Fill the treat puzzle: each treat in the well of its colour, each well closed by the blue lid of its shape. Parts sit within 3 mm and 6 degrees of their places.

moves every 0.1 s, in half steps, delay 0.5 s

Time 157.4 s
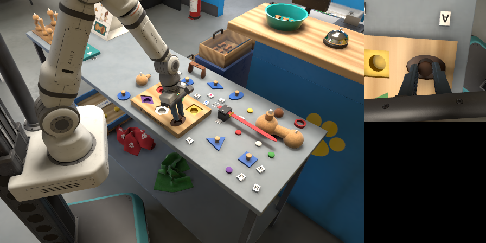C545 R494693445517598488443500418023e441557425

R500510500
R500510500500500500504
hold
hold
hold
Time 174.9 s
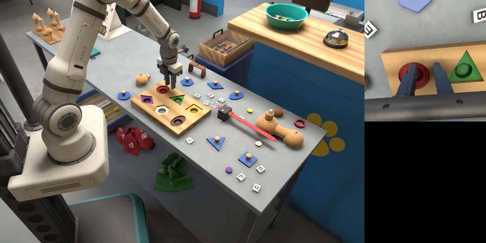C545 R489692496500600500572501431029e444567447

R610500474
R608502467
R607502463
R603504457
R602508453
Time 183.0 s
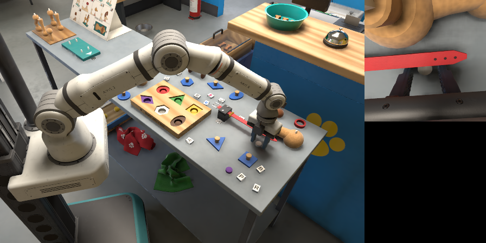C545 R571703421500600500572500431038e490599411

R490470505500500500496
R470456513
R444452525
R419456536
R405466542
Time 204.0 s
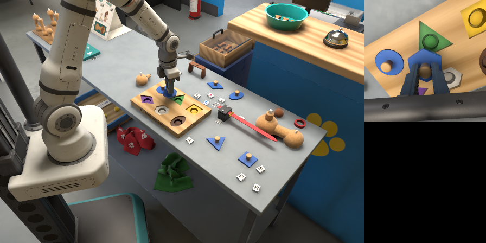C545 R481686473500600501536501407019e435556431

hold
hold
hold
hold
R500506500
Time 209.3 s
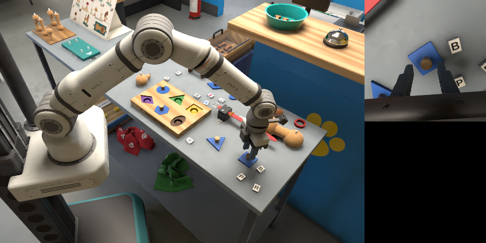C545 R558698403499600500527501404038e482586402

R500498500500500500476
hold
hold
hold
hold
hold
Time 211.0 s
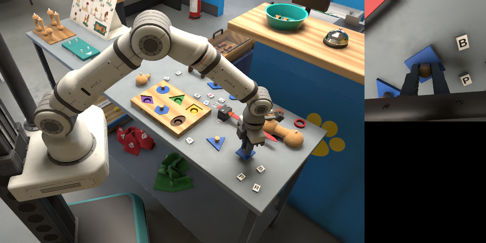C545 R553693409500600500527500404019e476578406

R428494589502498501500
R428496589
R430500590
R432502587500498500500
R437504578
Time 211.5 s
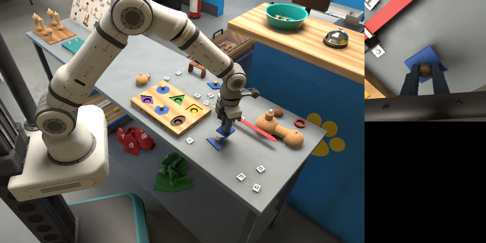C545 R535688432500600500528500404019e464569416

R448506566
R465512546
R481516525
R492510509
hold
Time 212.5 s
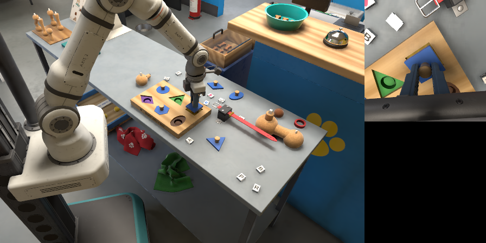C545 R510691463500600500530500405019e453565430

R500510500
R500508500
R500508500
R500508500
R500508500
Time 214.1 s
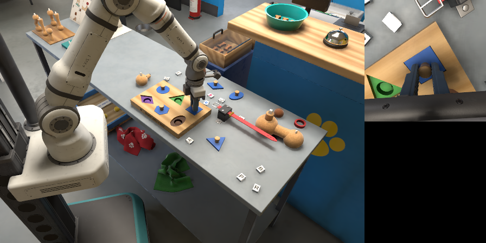C545 R510696463500600500531500405023e456567432

R510466506501500498500
R522458514
R547456528501500496500
R570462542502500494508
R586474553502500494500
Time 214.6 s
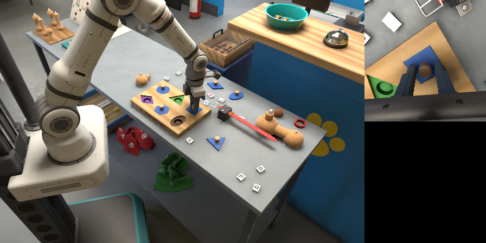C545 R510694463500600500531500405030e455566431

R593486557501500493500
R595496558501500493500
R596504557502500491500
R595516556504500493500
R592528556504500493500
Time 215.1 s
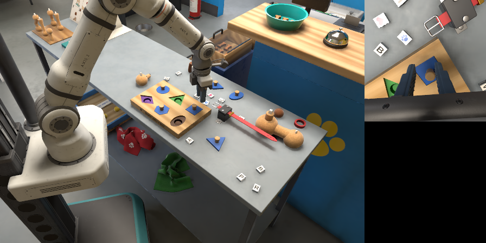C545 R521685470503600501531500405038e457569433

R585542552502500491500
R573552544502500491500
R550554530
R530552518
R512542508503500497500
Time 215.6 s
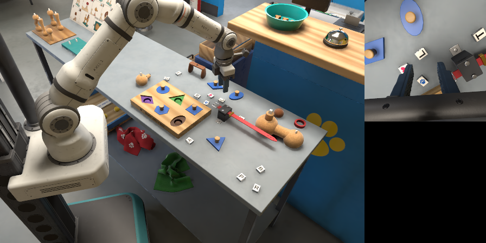C545 R545686485508600503531500405038e471585442

R503530503
R500514500
hold
hold
R498500499
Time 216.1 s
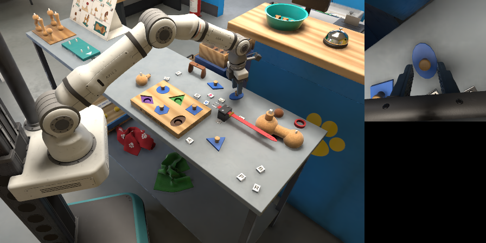C545 R559699494512599504531500405038e479602447

R498500499500500500476
hold
hold
hold
hold
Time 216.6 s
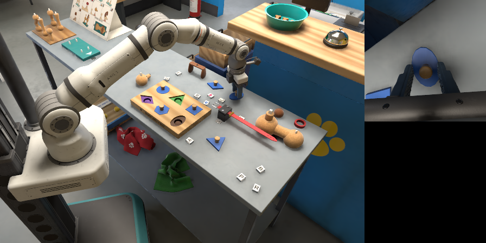C545 R559701494513599505531501405038e480602447

hold
R500498500
R498486499500500500492
R491474498
R471460494500496500500
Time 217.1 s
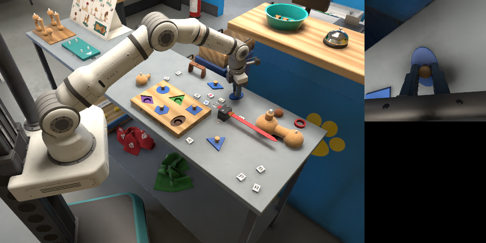C545 R559701494513599505531501405020e480602447

R445454490500492500500
R421452482500490500500
R404456473500488500500
R398462465499488502500
R399468458499488502500
R400474450499488502500
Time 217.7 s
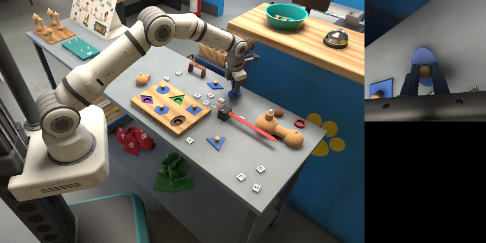C545 R554695492513599505533501406019e475594446

R402478445499488502500
R406484437499486502500
R411488431499486502500
R417492422500488500500
R420496418500488500500
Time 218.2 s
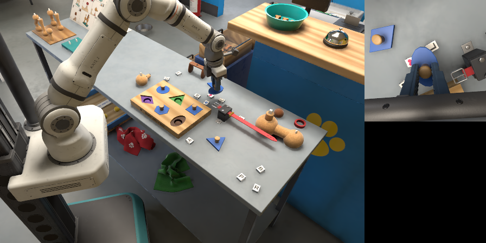C545 R529685483513599506543500410019e458571438

R427502413499488502500
R434510414499488502500
R446522422499488502500
R460530436500490500500
R479530460
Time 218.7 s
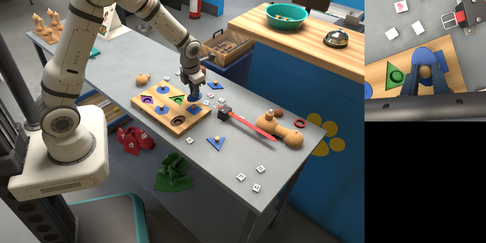C545 R506682464513599508553500415019e443558425

R492526482
R497516495
hold
R500500500
hold
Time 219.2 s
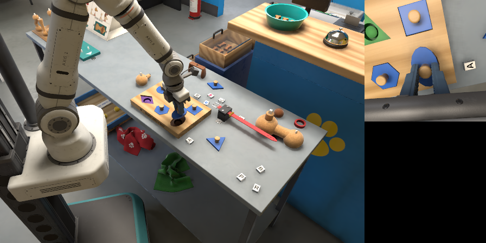C545 R494688446511599509561500420019e438554418

hold
hold
R499506502
R499512502
R500514500
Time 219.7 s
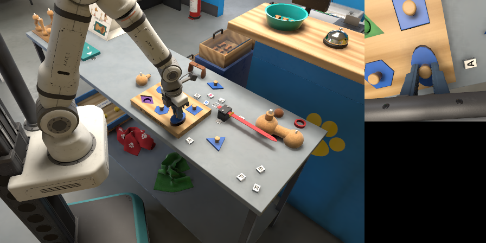C545 R494690445511599509560500420019e439555418

R500512500
R500508500
R500508500
R500508500
R500508500
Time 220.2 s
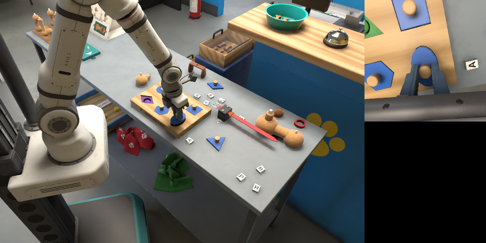C545 R494692445511599509561500420019e441555419

R500508500
R500510500
R502508501
hold
hold
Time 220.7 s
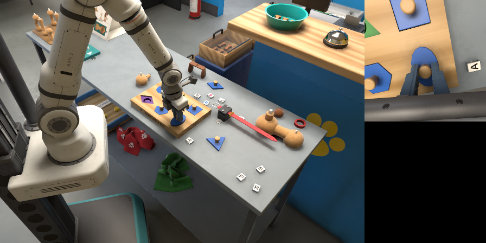C545 R494694445511599509560500420020e443556420

hold
hold
R500500500500500500511
hold
hold
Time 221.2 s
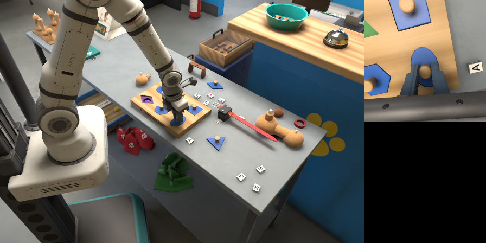C545 R494695446511599509560500420019e444557420

hold
R500496500
R500486500
R500472500
R498460499
R507460495
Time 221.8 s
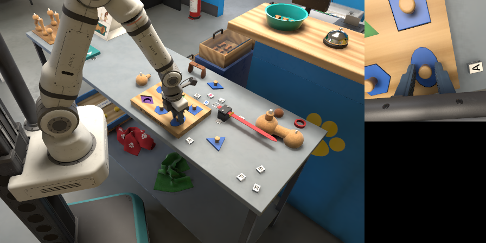C545 R494695446511599509560500420030e444557420

R522468487
R544478474497500503508
R564482460496500505500
R580486450495500506500
R585492444493500508500
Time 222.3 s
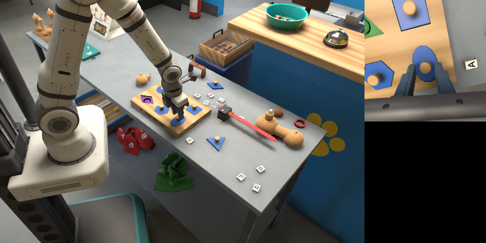C545 R494688445511599509560500420030e438554418

R588502444493500508500
R588512444493500508500
R579530449493500508500
R566550457493500508500
R546560471
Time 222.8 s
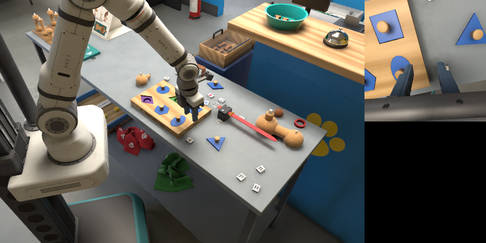C545 R511684435507600506561500420038e446557414

R527556484496500502500
R511544494
R501534498
R500522500
hold
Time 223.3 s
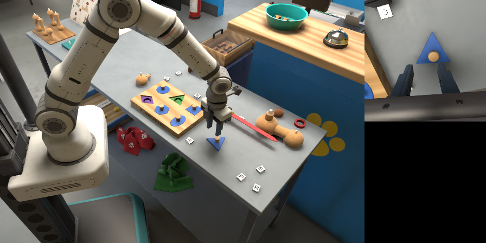C545 R530693424500600501561501420038e464568412

R500502500
hold
hold
R500498500
R498494499500500500476
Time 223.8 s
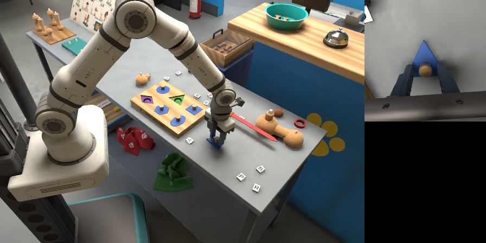C545 R531701423500600500561500420038e469573412

hold
hold
hold
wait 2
R499498502
R496490505500500500492
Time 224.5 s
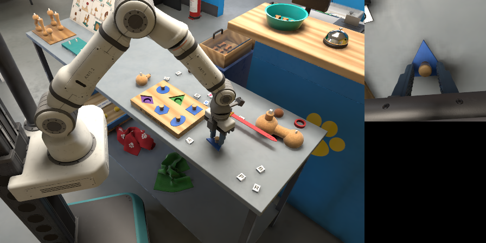C545 R531701422500600500561500420027e469572412

R494478510
R482466527500498500500
R468460546500496500500
R456456565500494500500
R449458577502492501500
R445460585502490501500
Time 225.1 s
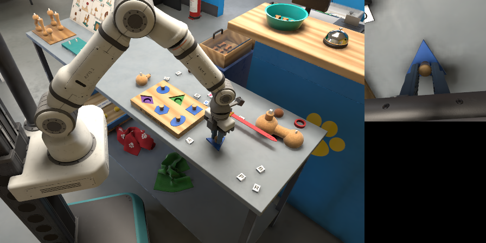C545 R530699423500600500561500420020e468571412

R441466586502492501500
R441470586500492500500
R441474586500492500500
R442478588502492501500
R441484589502492501500
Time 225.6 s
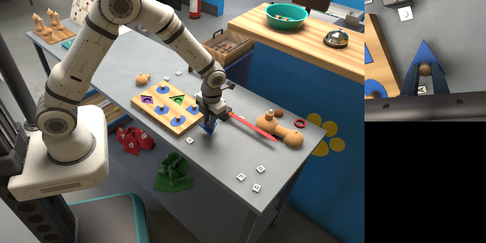C545 R520689438500600500564500424019e456563419

R441494589502492501500
R442506588500492500500
R453524573500492500500
R464536554502494501500
R481538528
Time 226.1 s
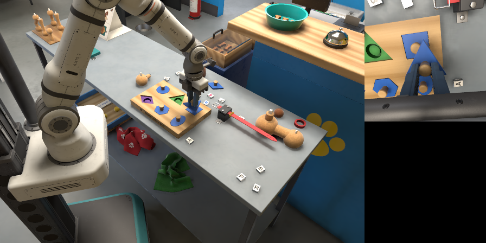C545 R505682460500600500570500428019e445559427

R494530510
R500516503
R500506500
hold
hold
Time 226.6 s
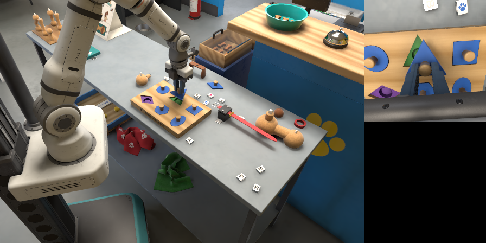C545 R493687478500600500574500433019e443562437

R498502499
R498506499
R498510499
R500510500
R500508500
R500508500
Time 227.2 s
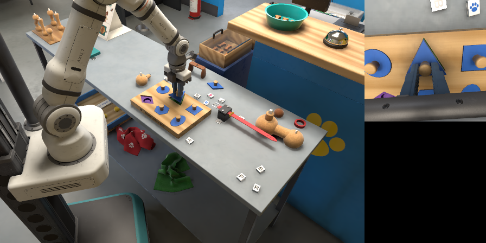C545 R492690479500600500574500433019e444563438

R498508499
R498508499
R500508500
R500510500
hold
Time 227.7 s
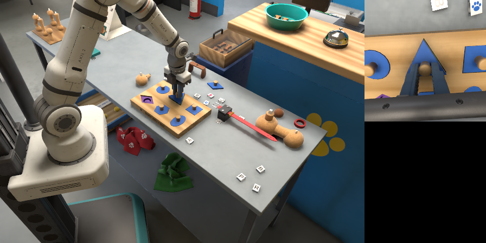C545 R492692479500600500574500433019e446564438

R500502500
hold
hold
R500502500500500500511
hold
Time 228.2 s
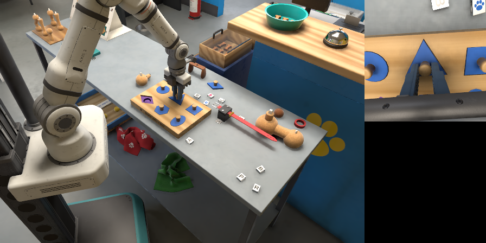C545 R492695479500600500574500433020e446565439

hold
hold
R500492500
R500484500
R509474505
R521470516
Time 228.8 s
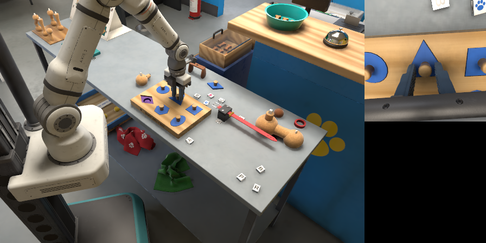C545 R492695479500600500574500433030e447565439

R543474532501500498500
R566486549503500497500
R582500561503500497508
R590510565503500497500
R590516565504500495500
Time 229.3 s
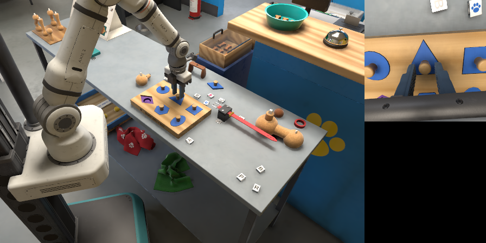C545 R494690480500600500574500433030e446564438

R588520566
R587524565504500495500
R585528563
R573528553504500495500
R557526541
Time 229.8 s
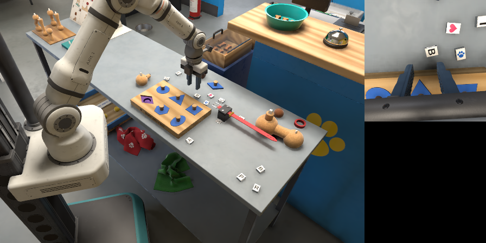C545 R514691495502600502574500433038e456575446

R537524527
R519524514
R507520504
hold
hold
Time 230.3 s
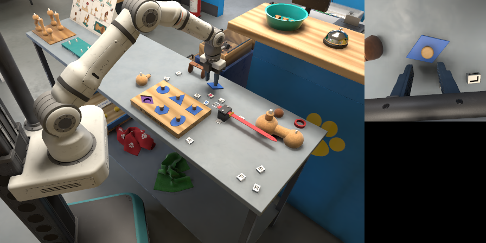C545 R533698510504600504574500433038e468593455

hold
R499500502500500500476
hold
hold
R498498499
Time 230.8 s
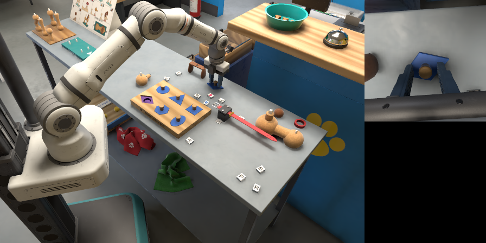C545 R536701512505600505574500433038e470598457

hold
hold
R498494499
R497482497500500500492
R481468491
R458460482500504500500
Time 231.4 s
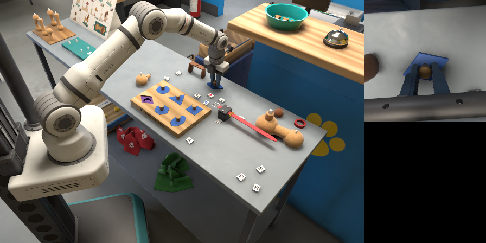C545 R536701512505600505574500433020e470598457

R434458472500508500500
R417460465500510500500
R404464461500510500500
R398468459499510502500
R398472456499512502500
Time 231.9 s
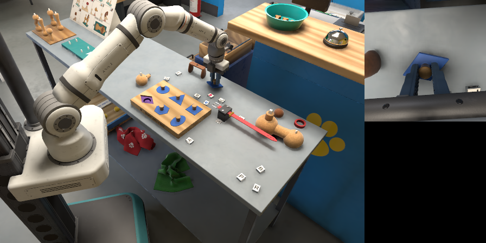C545 R533697511505600505574500433019e467591455

R398478456500512503500
R398480456502512501500
R398484456500510500500
R398486456499510502500
R396490458499512502500
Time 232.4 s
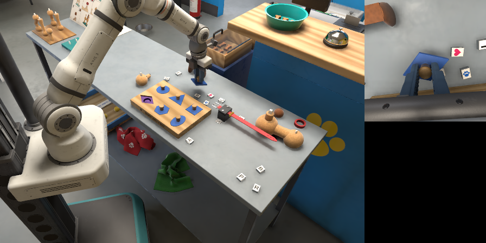C545 R511688501506600505568499426019e451571447

R396496458499512502500
R396504458499512502500
R405512460499510502500
R421522466502508501500
R446528477502506501500
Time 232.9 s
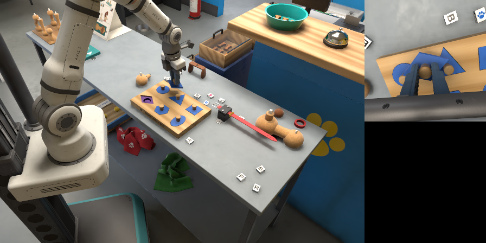C545 R484683490506600504560500420019e434558437

R471530488
R490522496
R498512499
hold
hold
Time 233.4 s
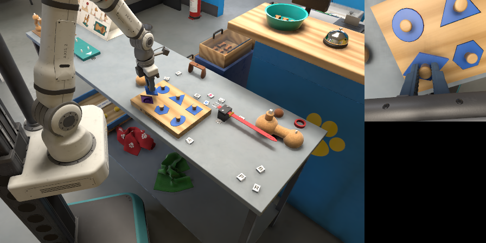C545 R461686479506600504552500415019e424553432

hold
hold
R500504500
R502510501
R502514501
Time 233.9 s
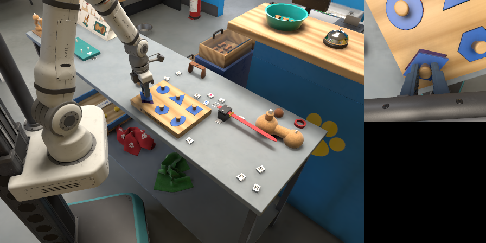C545 R458690478506600504551500414019e425554433

R502512501
R500510500
R500508500
R500506500
R500506500
R498508499
R500510500
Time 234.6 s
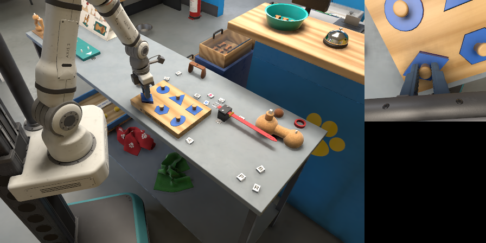C545 R459693478506600504551500414019e427555436

R500508500
hold
hold
hold
R500500500500500500511
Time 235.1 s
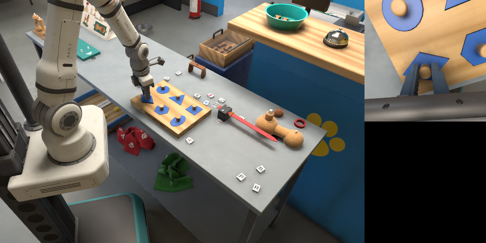C545 R459695478506600504551500414019e428556437

hold
hold
hold
hold
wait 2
R500490500
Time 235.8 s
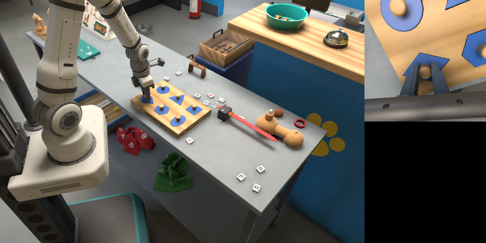C545 R459695478506600504551500414024e428556438

R500478500
R498460499
R500446500
R500424500
R501408498500500500540
R500404497500500500540
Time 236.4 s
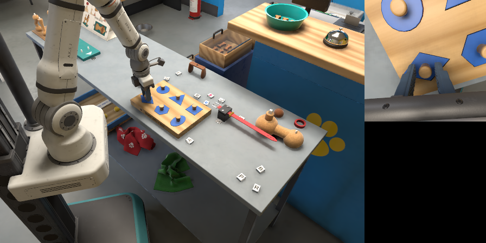C545 R459693478506600504551500414030e427555436

R498412499500500500540
R500432500499500502540
R502454501497500500540
R500478500498500499540
R500492500500500500540
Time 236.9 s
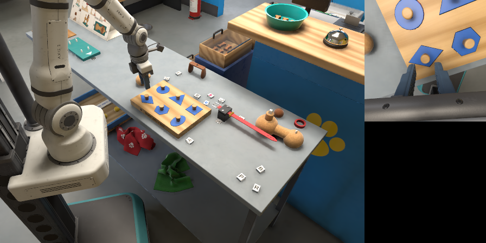C545 R459674478506600504551500414032e417549422

R500500500500500500540
R502500501500500500533
hold
R498500499
hold
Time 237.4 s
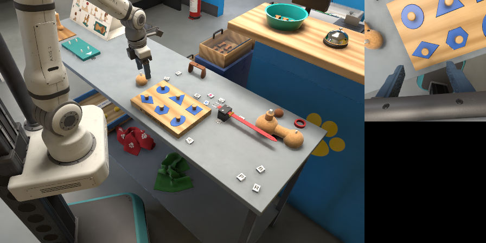C545 R459663478506600503551500414077e412547416

hold
hold
hold
hold
hold
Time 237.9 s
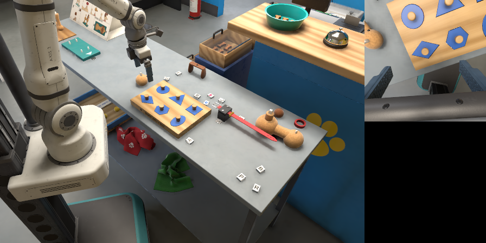C545 R459663478506600503551500414110e412547416

hold
hold
hold
hold
hold
